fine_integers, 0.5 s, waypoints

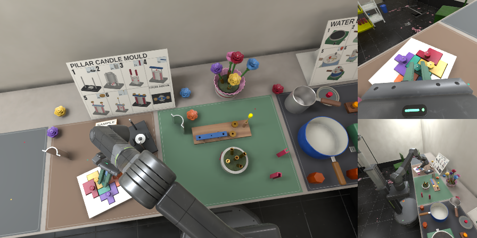R 409 513 843, -66 46 -59, 57 82 0, 17. Base. Camera 276 182 1775, 36 -1 -93, -14 -99 -4
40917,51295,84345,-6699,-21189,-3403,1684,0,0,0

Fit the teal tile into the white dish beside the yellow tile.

40966,51268,84292,-6712,-21201,-3409,3189,-38,22,0
